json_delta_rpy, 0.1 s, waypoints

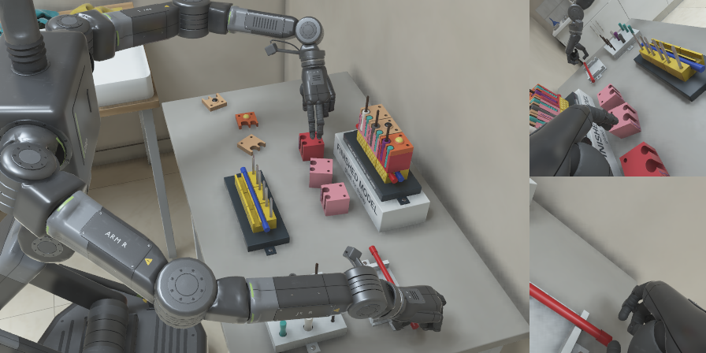R 721 -329 38, 21 4 -98, 96 20 21, 15, tips 17 26 107, 18 69 108, 6 43 74, -10 40 66, -21 40 59. L 578 237 113, 1 -1 -100, -10 100 -1, 96, tips 15 12 123, 23 -106 124, 7 -106 126, -10 -40 67, -22 -38 62. Base. Camera 381 -965 1037, 5 73 -68, 100 -7 -1

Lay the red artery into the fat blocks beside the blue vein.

{"right": {"position": {"x": -0.3, "y": 0.4, "z": -3.2}, "rotation": {"roll": 0.2, "pitch": 0.4, "yaw": 0.0}, "grip": 0.15, "thumb": {"thumb_x": 0.0, "thumb_y": 2.0, "thumb_z": 0.0}, "index": {"index_x": 0.0, "index_y": -2.5, "index_z": 0.0}, "middle": {"middle_x": 0.0, "middle_y": 0.1, "middle_z": -0.1}, "ring": {"ring_x": -0.1, "ring_y": -0.3, "ring_z": -0.5}, "little": {"little_x": -0.5, "little_y": 0.0, "little_z": -0.7}}, "left": {"position": {"x": -0.1, "y": 0.8, "z": -0.2}, "rotation": {"roll": 0.0, "pitch": -0.2, "yaw": 0.1}, "thumb": {"thumb_x": 0.0, "thumb_y": -4.3, "thumb_z": 0.7}, "index": {"index_x": 0.0, "index_y": 3.8, "index_z": 0.7}, "middle": {"middle_x": 0.0, "middle_y": 2.4, "middle_z": -0.5}, "ring": {"ring_x": 0.0, "ring_y": 0.1, "ring_z": -0.2}, "little": {"little_x": 0.9, "little_y": -0.1, "little_z": -2.5}}, "base": {"forward": -0.5, "left": 0.1, "turn_left": 0.0}}
